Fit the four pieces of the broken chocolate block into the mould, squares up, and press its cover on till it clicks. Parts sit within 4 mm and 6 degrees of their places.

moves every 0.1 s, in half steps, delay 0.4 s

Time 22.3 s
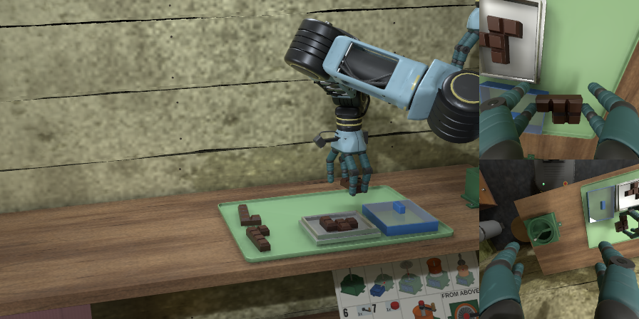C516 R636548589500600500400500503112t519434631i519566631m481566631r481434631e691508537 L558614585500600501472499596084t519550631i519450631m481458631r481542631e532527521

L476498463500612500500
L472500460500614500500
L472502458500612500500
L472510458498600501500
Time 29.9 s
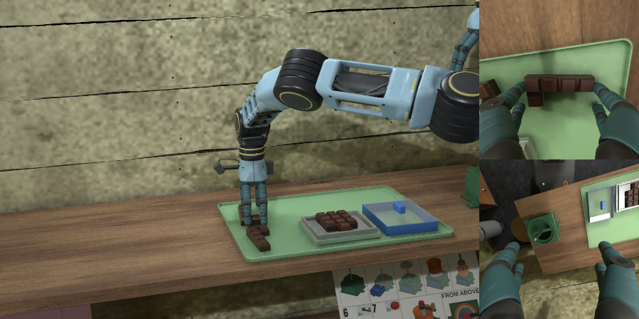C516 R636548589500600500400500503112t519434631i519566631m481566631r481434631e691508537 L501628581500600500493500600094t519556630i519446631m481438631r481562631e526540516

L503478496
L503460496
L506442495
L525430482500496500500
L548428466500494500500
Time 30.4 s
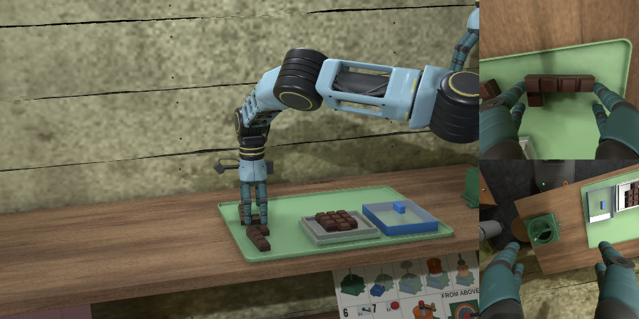C516 R636548589500600500400500503112t519434631i519566631m481566631r481434631e691508537 L501627581500600500493500600093t519555631i519446631m481438631r481562631e526540515

L574448446498492501500e473508418
L595474434497490499500e468574402
L605492436497490499500e478652411
L602498444500490500500e496670434
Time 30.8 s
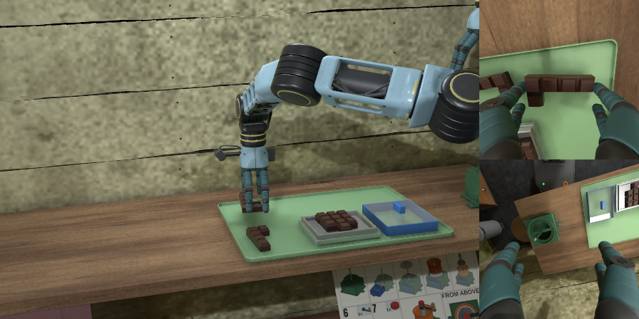C516 R636548589500600500400500502112t519434631i519566631m481566631r481434631e691508537 L504617579500600500491500600093t519555631i519446631m481438631r481562631e523537508

L595498444500490500500
L598498435500488500500
L600502431498488501500
L591512435
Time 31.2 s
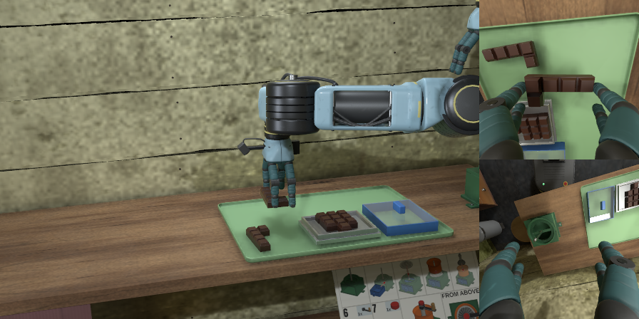C516 R636548589500600500400500502112t519434631i519566631m481566631r481434631e691508537 L521614570500600500486500599093t519555631i519446631m481438631r481562631e519557493

L571520449497494499500
L543524469
L521522484
L508516494
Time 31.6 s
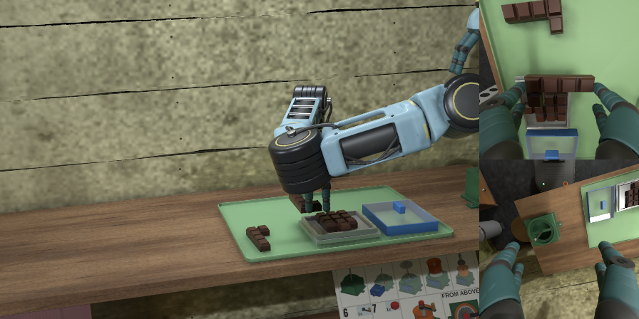C516 R636548589500600500400500503112t519434631i519566631m481566631r481434631e691508537 L535614561499600501480499598093t519555631i519446631m481438631r481562631e522570487

L505508496
hold
hold
hold
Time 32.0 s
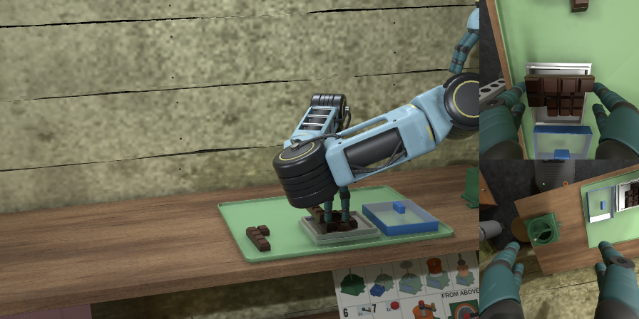C516 R636548589500600500400500502112t519434631i519566631m481566631r481434631e691509537 L542619556500600500478500598093t519555631i519446631m481438631r481562631e523574483

L500502496501500502500
L500506496
L500510496
L500514496501500502500
L501516497
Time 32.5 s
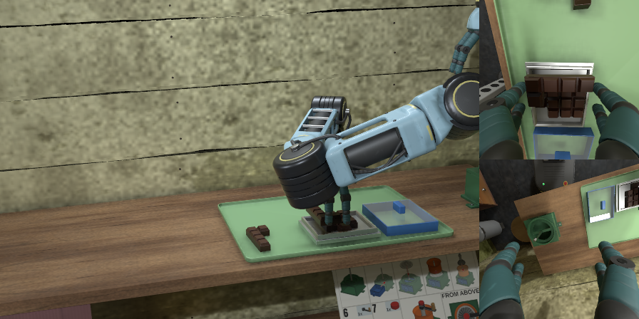C516 R636548589500600500400500503112t519434631i519566631m481566631r481434631e691508537 L542619556500600500478500598093t519555631i519446631m481438631r481562631e523575483

L501516497
L501512497
L501508497
hold
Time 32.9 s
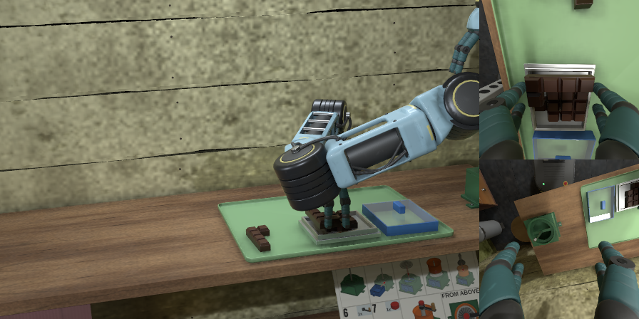C516 R636548589500600500400500502112t519434631i519566631m481566631r481434631e691508537 L542622556499600500478499598093t519555631i519446631m481438631r481562631e524575482

hold
hold
Lt500499501i500506501
L502496499t500499500i500502500
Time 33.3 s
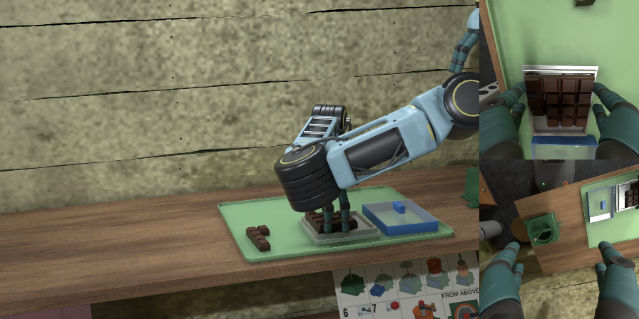C516 R636548589500600500400500503112t519434631i519566631m481566631r481434631e691508537 L542624555499600500478499598093t519555631i519446631m481438631r481562631e524576481

L502490499t500501500i500499500m500499500r500501500
L501484497t500502500i500496500m500496500r500504500
L496468495t500504500i500495500
L486456493t500506500i500493500m500499500r500501500
L463450486500498500500i500495500m500503500r500497500e495486489
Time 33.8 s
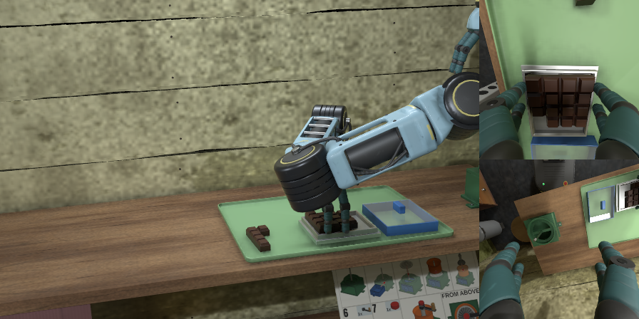C516 R636548589500600500400500503112t519434631i519566631m481566631r481434631e691508537 L542623556499600500478499598095t519557630i519445631m481437631r481562631e524575482

L436456481500496500500r500497500e497488479
L411470475500494500500e499488470
L394486472500492500500t500499501e501490469
L386498469500492500500e503494472
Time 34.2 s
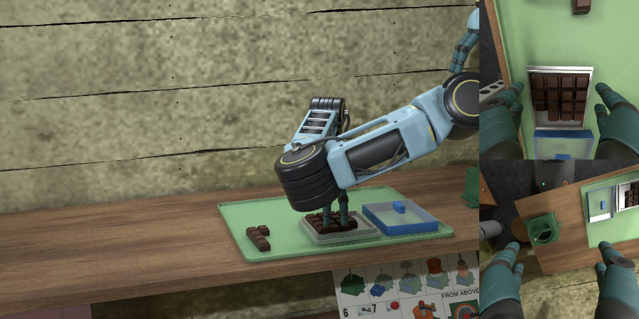C516 R636548589500600500400500503112t519434631i519566631m481566631r481434631e691509537 L539617555499600501478499598108t519562630i519439631m481435631r481564631e524575481

L389508470498492501500
L409526474498492501500
L434542482
L464542488
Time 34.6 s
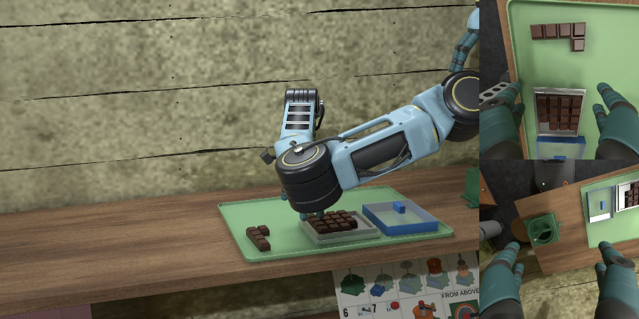C516 R636548589500600500400500503112t519434631i519566631m481566631r481434631e691508537 L522614551500600501474499597109t519563631i519438631m481438631r481562631e524574475

L484532494
L496518495
L501510497
hold
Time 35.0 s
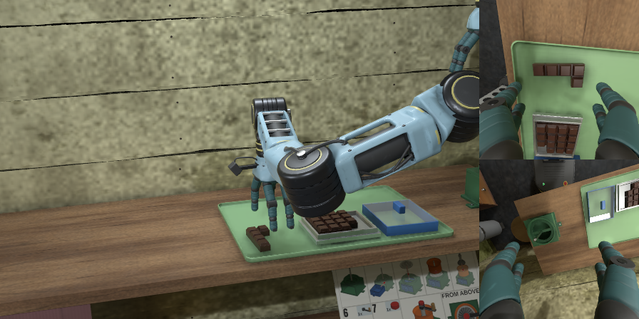C516 R636548589500600500400500503112t519434631i519566631m481566631r481434631e691508537 L510618548501600500471500596108t519562631i519438631m481438631r481562631e524574473

hold
hold
hold
L501506497
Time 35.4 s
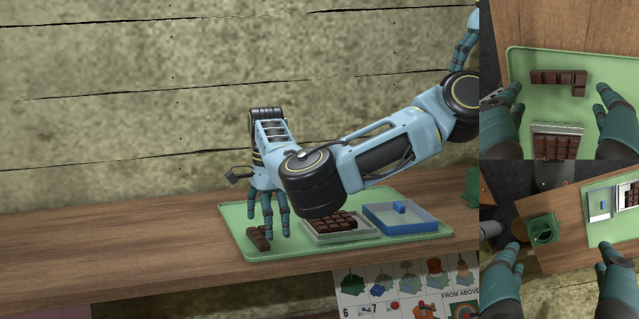C516 R636548589500600500400500503112t519434631i519566631m481566631r481434631e691508537 L509622547500600500471500596108t519562631i519438631m481438631r481562631e525575473

L502514495
L502522495
L502526495
L501524497
L501518497
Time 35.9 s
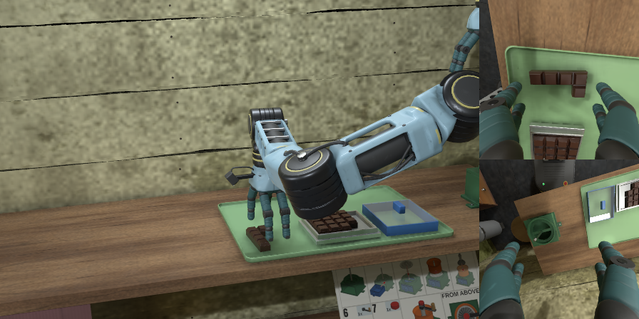C516 R636548589500600500400500502112t519434631i519566631m481566631r481434631e691508537 L509623547500600500471500596108t519562631i519438631m481438631r481562631e525575473

hold
hold
hold
L502498499
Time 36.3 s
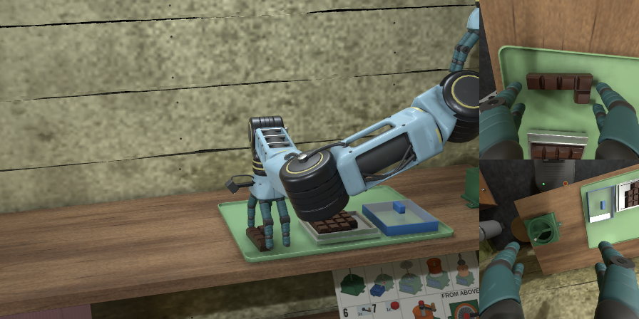C516 R636548589500600500400500502112t519434631i519566631m481566631r481434631e691508537 L509628547500600500471500596108t519562631i519438631m481438631r481562631e525576472

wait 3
Lt500494500i500503500
Li500505501
Lt500494500i500505501
Li500505500
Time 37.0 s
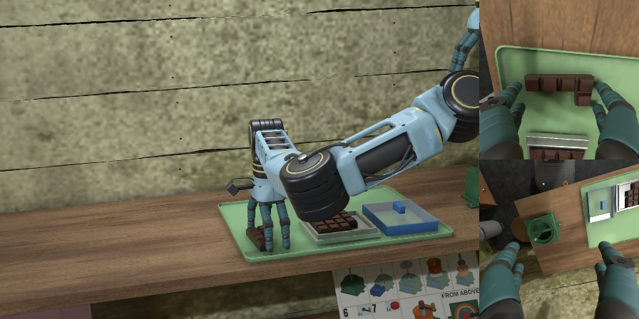C516 R636548589500600500400500503112t519434631i519566631m481566631r481434631e691508537 L509628547500600500471500596108t519562631i519438631m481438631r481562631e525576472

Li500504500
Lt500499500i500504500
Lt500498499i500506500
Lt500497499i500507501
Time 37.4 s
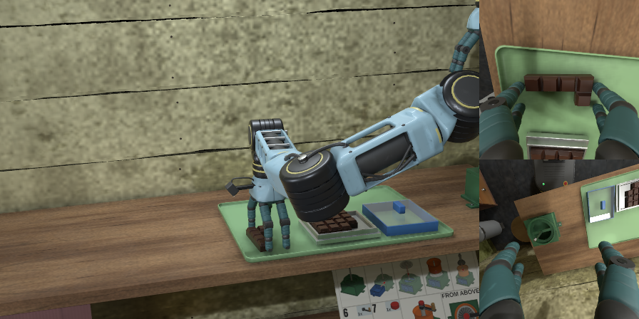C516 R636548589500600500400500503112t519434631i519566631m481566631r481434631e691508537 L509628547500600500471500596096t519555631i519443632m481438631r481562631e525576472

Lt500496499
Lt500495500
Lt500494501
Lt500494502
hold
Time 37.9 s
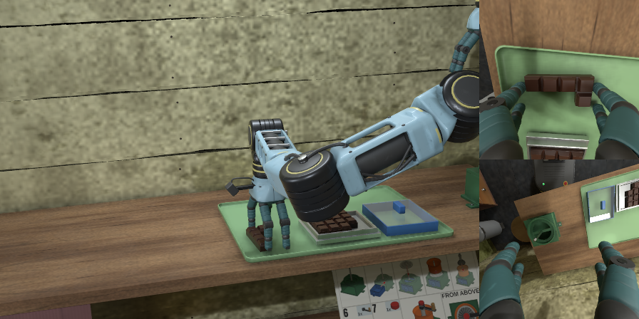C516 R636548589500600500400500502112t519434631i519566631m481566631r481434631e691508537 L509628547500600500471500596094t519556630i519445631m481438631r481562631e525576472

hold
L503490496
L504478498
L504460498
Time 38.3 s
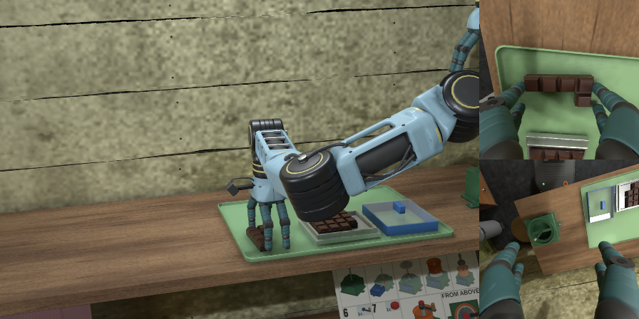C516 R636548589500600500400500503112t519434631i519566631m481566631r481434631e691508537 L509628547500600500471500596094t519554631i519444631m481438631r481562631e525576472

L506444499500506500500
L516436501500534500500
L531438505500566500500
L546452509500592500500
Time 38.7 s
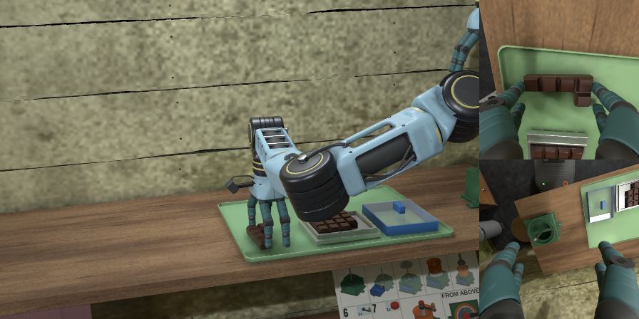C516 R636548589500600500400500503112t519434631i519566631m481566631r481434631e691508537 L509625547500600500471500596094t519554631i519444631m481438631r481562631e525576472

L554470512500606500500
L558486511500612500500
L558494511498614501500
L555498510500614500500
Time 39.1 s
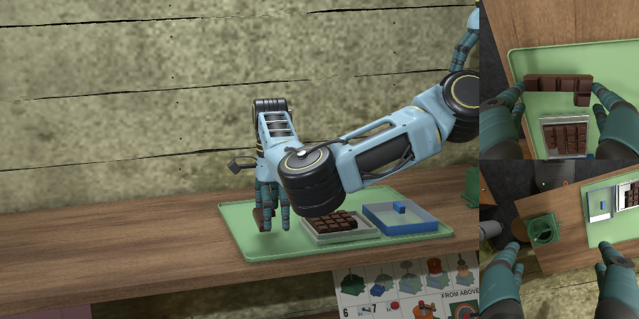C516 R636548589500600500400500503112t519434631i519566631m481566631r481434631e691508537 L512616548500600500494500600094t519554631i519444631m481438631r481562631e525574473

L553498510500614500500
L552498511499614498500
L551498509499614498500
L549498510500614500500
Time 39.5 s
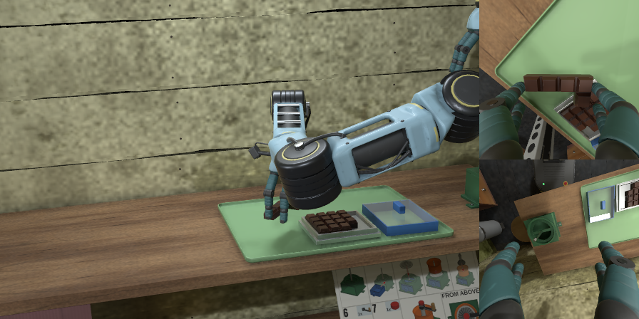C516 R636548589500600500400500503112t519434631i519566631m481566631r481434631e691508537 L521614550499600500557500582094t519554631i519444631m481438631r481562631e523571474

L551498509500614500500e491474518
L551498509500614500500
L552498511499614498500
L553498510499614498500
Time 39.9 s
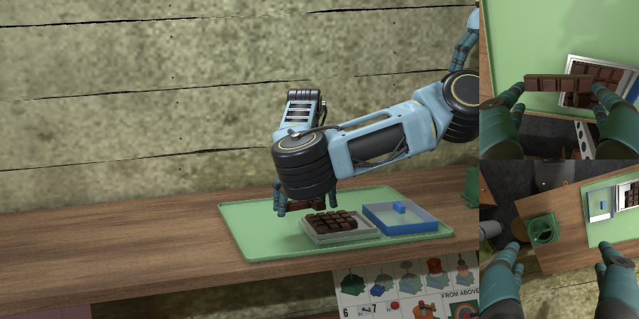C516 R636548589500600500400500503112t519434631i519566631m481566631r481434631e691508537 L531614553499600500598501520094t519554631i519444631m481438631r481562631e522568477

L556498511499614498500
L561498512500614500500
L564502514502610499500
L563510512501598497500
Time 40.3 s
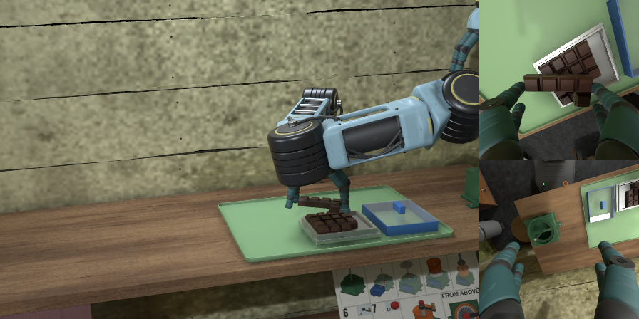C516 R636548589500600500400500502112t519434631i519566631m481566631r481434631e691509537 L538614554499600500592501462094t519554631i519444631m481438631r481562631e520564480

L556518511499578498500
L540520506499550498500
L523520502
L509514500
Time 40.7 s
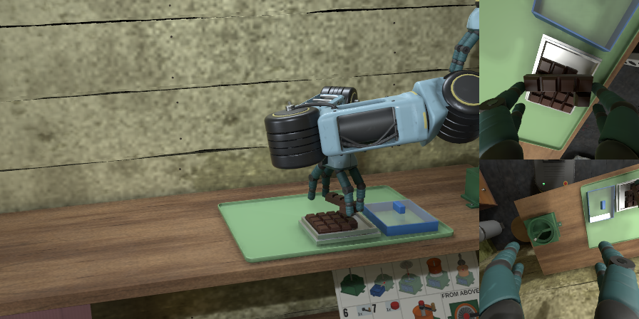C516 R636548589500600500400500503112t519434631i519566631m481566631r481434631e691509537 L550615557499600500542501409094t519554631i519444631m481438631r481562631e519558487

L504508498
hold
hold
hold
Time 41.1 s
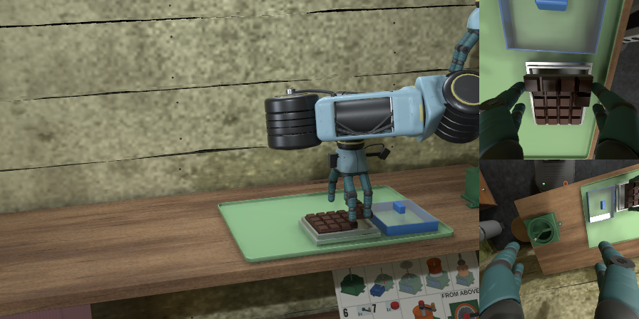C516 R636548589500600500400500503112t519434631i519566631m481566631r481434631e691509537 L555618559500600500521500402094t519554631i519444631m481438631r481562631e519554492

L501502497502500499500
L501506497503500496500
L500512496
L501514497
L501514497
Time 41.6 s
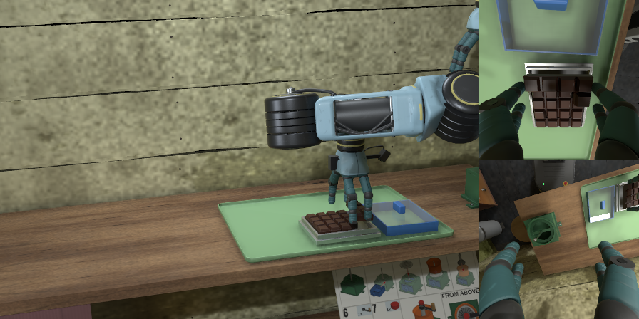C516 R636548589500600500400500503112t519434631i519566631m481566631r481434631e691509537 L555619559500600500522500402094t519554631i519444631m481438631r481562631e519554492

L502514499
L503512496
L503508496
L501504497
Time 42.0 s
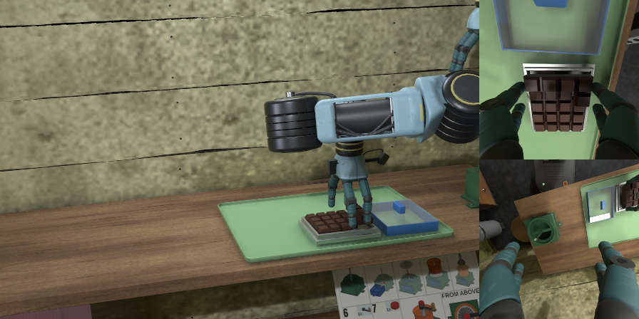C516 R636548589500600500400500503112t519434631i519566631m481566631r481434631e691509537 L555622559502600501522501402094t519554631i519444631m481438631r481562631e519555491

hold
hold
hold
Lt500501500i500503501
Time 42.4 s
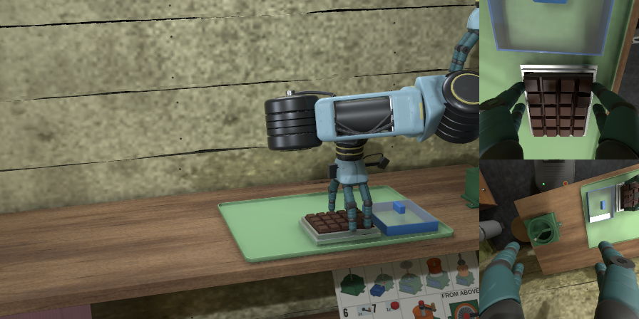C516 R636548589500600500400500503112t519434631i519566631m481566631r481434631e691509537 L555624558502600501522501402094t519554631i519444631m481438631r481562631e519554491

L503496496t500499500i500499500
Lt500502500i500498500m500498500r500502500
L502496499t500503500i500496500m500496500r500504500
L502496499m500499500r500501500
Lt500506500i500497500m500503500r500497500
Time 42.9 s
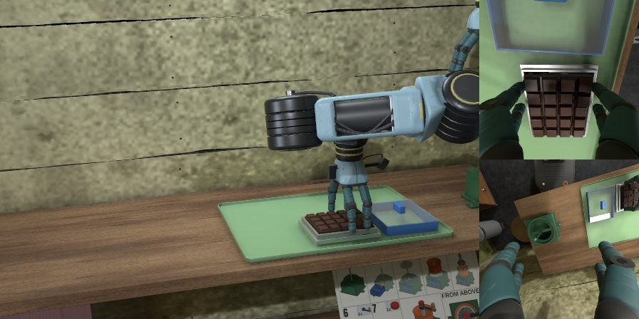C516 R636548589500600500400500503112t519434631i519566631m481566631r481434631e691509537 L555624558502600501522501402095t519555631i519444631m481438631r481562631e519554491

Lt500504500
hold
L501494497t500488500i500512500m500510500r500490500
L501488497m500512500r500488500
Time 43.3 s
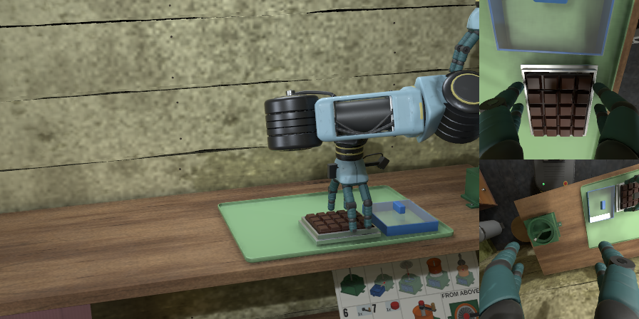C516 R636548589500600500400500503112t519434631i519566631m481566631r481434631e691509537 L555623559502600501522501402103t519558631i519440631m481436631r481564631e519554491

L505474497500498500500t500488500i500512500m500512500r500488500
L511456499500496500500t500488500i500511500m500511500r500489500
L524446504500478500500t500488500i500512500m500511500r500489500
L540446510500448500500t500488500i500512500m500511500r500489500
L555458514498420501500t500488500i500511500m500511500r500489500
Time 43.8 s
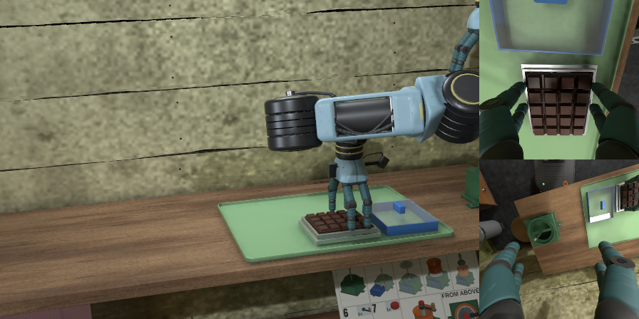C516 R636548589500600500400500502112t519434631i519566631m481566631r481434631e691509537 L555622559502600501522501402086t519551631i519448631m481447631r481553631e519555491

L563474517498400501500t500490500i500512500m500511500r500489500
L568488517499390503500t500495500i500506500m500511500r500489500e518434571
L568496517500386500500t500497500i500505500m500505500r500495500
L570500518500386500500i500504500m500505500r500495500
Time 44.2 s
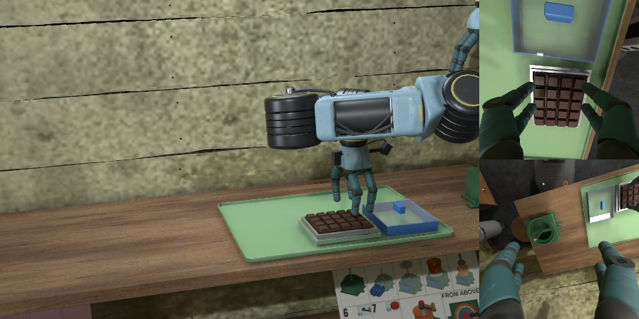C516 R636548589500600500400500503112t519434631i519566631m481566631r481434631e691509537 L558615559502600502533501406063t519538631i519459631m481458631r481542631e519553493

L571500520500386500500t500495499i500507499m500505499r500495499
L573506519500394500500t500499500i500501500m500501500r500499500e544440576
L570512518501410497500i500501500m500501500r500499500e548448570
L558518515501434497500
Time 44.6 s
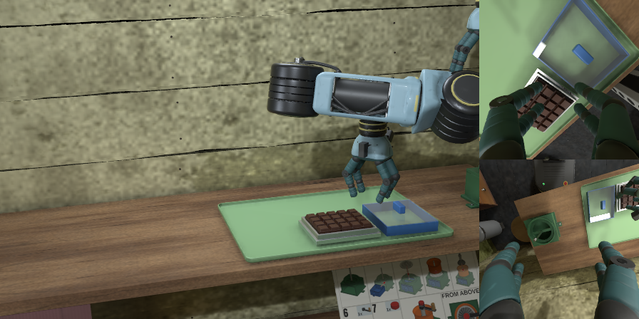C516 R636548589500600500400500502112t519434631i519566631m481566631r481434631e691509537 L570612563500600501586501450045t519529631i519469631m481469631r481531631e523539507

L537520509
L519518502e520486524
L506512499e515486513
Le510486507
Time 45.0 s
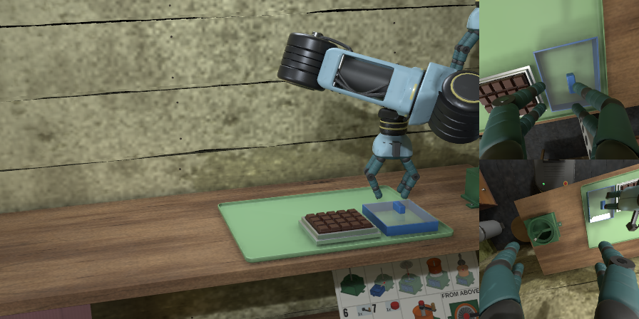C516 R636548589500600500400500503112t519434631i519566631m481566631r481434631e691508537 L582613567499600500600501507040t519528631i519472631m481471631r481528631e531529520

hold
hold
hold
hold
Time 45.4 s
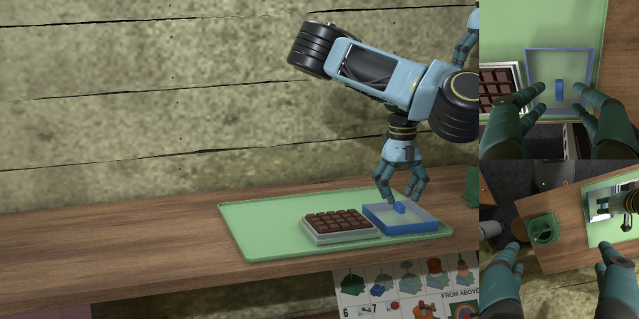C516 R636548589500600500400500503112t519434631i519566631m481566631r481434631e691508537 L585616568500600500598500517040t519528631i519472631m481472631r481528631e533527523

L502508499500498500500t500495500i500505500m500505500r500495500
L502516499
L502524499t500495500i500505500m500505500r500495500
L502526499t500495500i500505500m500505500r500495500
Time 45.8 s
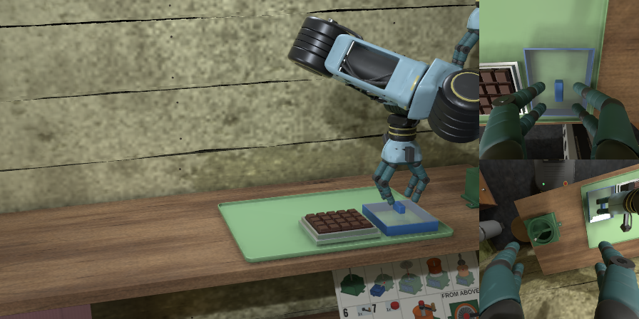C516 R636548589500600500400500503112t519434631i519566631m481566631r481434631e691508537 L585616568500600500599500517040t519528631i519472631m481472631r481528631e534527523

L501524497t500495500i500505500m500505500r500495500
L501518497t500495500i500505500m500505500r500495500e510498511
L501510497t500495500i500505500m500505500r500495500
Lt500495500i500505500m500505500r500495500
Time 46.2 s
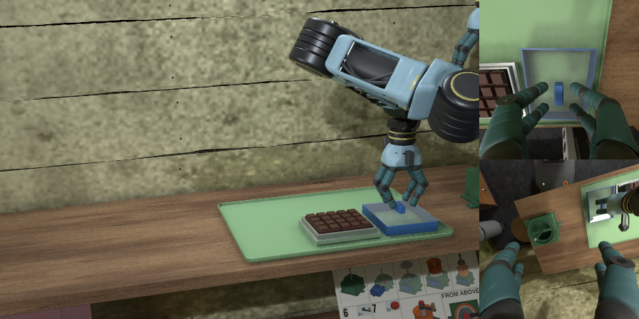C516 R636548589500600500400500502112t519434631i519566631m481566631r481434631e691508537 L585619568500600500598500518030t519523631i519477631m481476631r481524631e534527524

Lt500495500i500505500m500505500r500495500
Lt500495500i500505500m500505500r500495500
Lt500497500i500503500m500505500r500495500
Lt500499500i500502500m500501500r500499500
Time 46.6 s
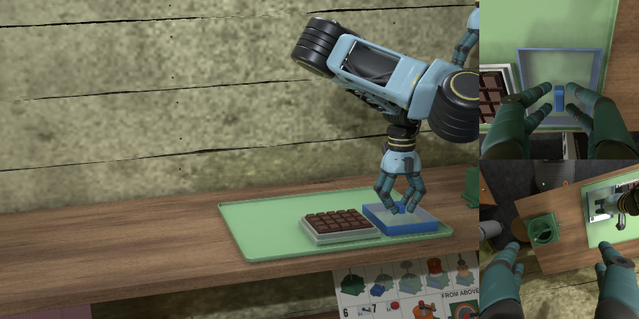C516 R636548589500600500400500503112t519434631i519566631m481566631r481434631e691508537 L585622568500600500598500518017t519516631i519483631m481483631r481517631e535527526

Lt500491496i500514494m500513494r500487494
Lt500483492i500526487m500525487r500476487
Lt500478487i500533479m500532480r500468480
Lt500479488i500532480m500531481r500469481
Li500532481r500470482
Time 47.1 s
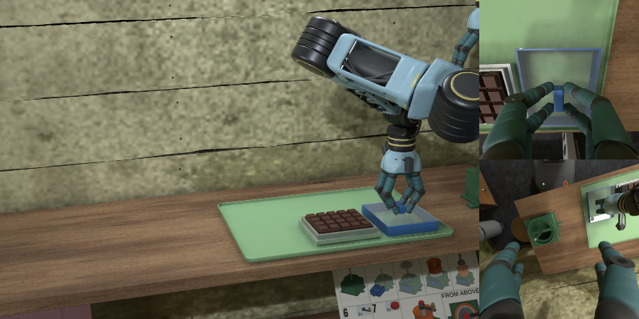C516 R636548589500600500400500503112t519434631i519566631m481566631r481434631e691508537 L585622568500600500598500518010t519512631i519486631m481487631r481513631e535527526

Lt500480489
L502494499
L501486497
L501470497
L501450497500502500500
L489434494500518500500
L465430487501548502500
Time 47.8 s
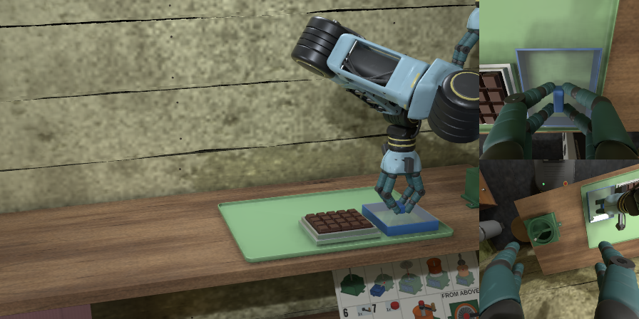C516 R636548589500600500400500503112t519434631i519566631m481566631r481434631e691508537 L585622568500600500598500518009t519512630i519487631m481487631r481512630e535527526

L442442479500578500500
L425466476498602501500
L417484473498614501500e447568419
L415496473499618503500
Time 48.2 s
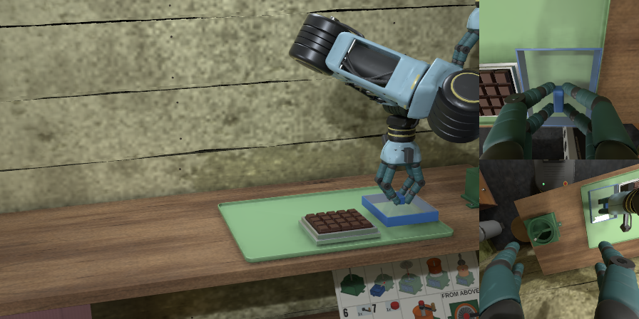C516 R636548589500600500400500503112t519434631i519566631m481566631r481434631e691508537 L584614568500600500599500512009t519512630i519487631m481487631r481512630e532525519

L412498473499620503500
L411500471499620503500
L413506470499610503500e486630423
L418516472499592503500
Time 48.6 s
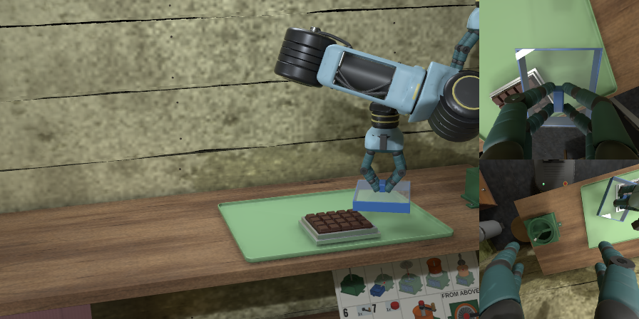C516 R636548589500600500400500502112t519434631i519566631m481566631r481434631e691509537 L571608564501600500590500455009t519512630i519487631m481487631r481512630e522536505

L434524476499564503500
L457524485
L481520491
L494514496499504503500
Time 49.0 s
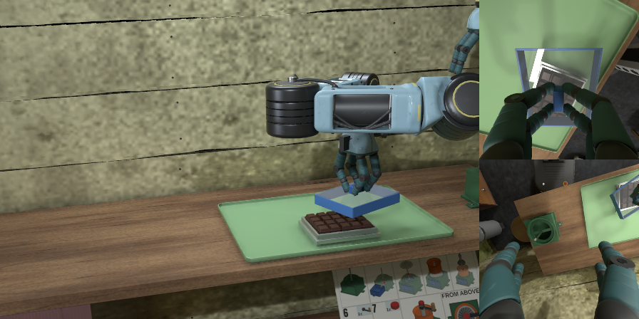C516 R636548589500600500400500502112t519434631i519566631m481566631r481434631e691509537 L558608560501600501548501412009t519511630i519487631m481487631r481512630e519552494

hold
hold
hold
hold
